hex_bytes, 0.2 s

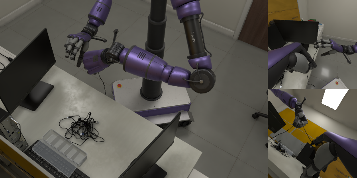R -383 1396 1378, -31 46 -84, -11 -89 -44, 168, tips 26 -18 216, 40 174 221, 10 184 220, -17 70 115, -37 68 105. L -196 1279 1247, 10 84 54, 99 -14 2, 0, tips 13 -86 213, 33 -81 217, 11 -80 109, -18 -75 98, -39 -73 89. Camera 2286, 1 78 63, 100 -2 0

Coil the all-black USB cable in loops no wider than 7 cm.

8E766F78084A85E8590008008008008008008008037F280080080080080080080081578982480C6D58D6FFF800800800800800800800800800800800800800800800
